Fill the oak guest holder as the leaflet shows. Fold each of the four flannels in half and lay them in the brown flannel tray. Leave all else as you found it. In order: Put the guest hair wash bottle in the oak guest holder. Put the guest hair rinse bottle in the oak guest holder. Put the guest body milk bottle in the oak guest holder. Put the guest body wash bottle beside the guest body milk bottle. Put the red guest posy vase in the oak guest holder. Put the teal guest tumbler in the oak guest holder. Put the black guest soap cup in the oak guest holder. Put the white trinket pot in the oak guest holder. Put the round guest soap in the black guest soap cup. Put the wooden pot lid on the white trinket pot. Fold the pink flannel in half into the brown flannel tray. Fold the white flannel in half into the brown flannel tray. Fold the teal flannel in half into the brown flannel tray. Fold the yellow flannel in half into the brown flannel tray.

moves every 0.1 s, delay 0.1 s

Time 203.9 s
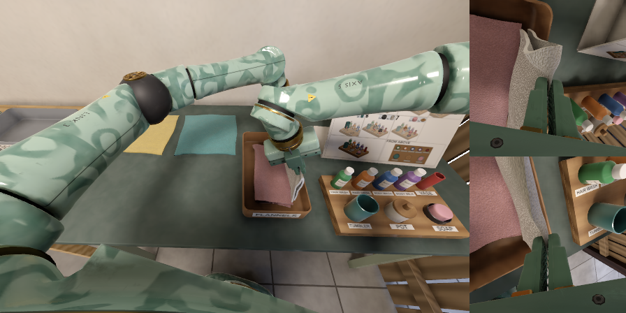C552 R544596311547588498588453497004e579520287 L545597355547588498588453497004e457547319 E514552

R493519499 L493519500
R490517500 L489517500
R487517500 L487516500
R486516500 L487516500
R486515499 L487515500
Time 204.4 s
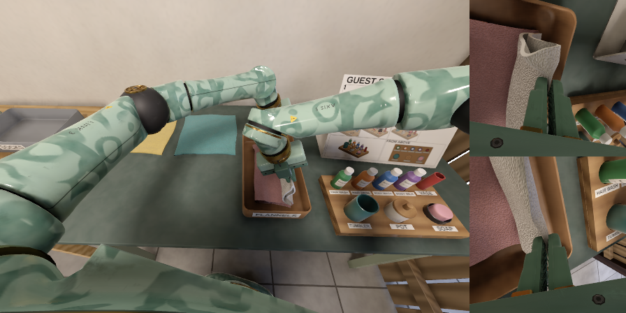C552 R540606312547588499588453497004e575527290 L541608355547588498588453497004e453553319 E514552

R486515499 L486515500
R485515499e488516503 L485515500
R484514500 L484514500
R485513501 L484513500
R485512500 L486512500
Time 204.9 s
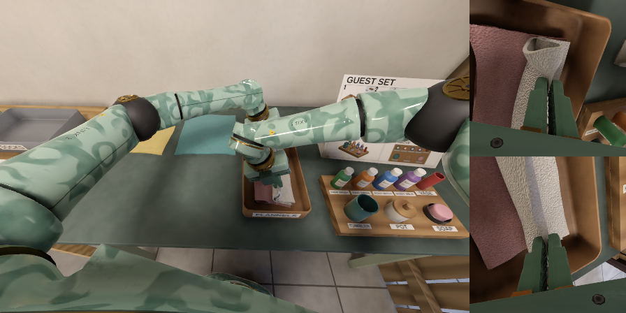C552 R532615312547588499588453497004e567535292 L533616355547588498588453497004e446558319 E514552

R486511499 L486511500
R487510500 L487509500
R488509500 L487509500
R488509499 L488509500
R488508500 L488509500
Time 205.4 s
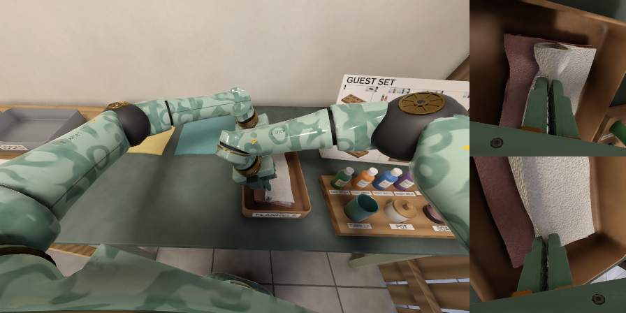C552 R525621312547588499588453497004e560540292 L526622355547588498588453497004e440561318 E514552

R488507500 L489508500
R490506499 L490506500
R493505499 L493504500
R496503500 L496503499
R498501500 L498501500
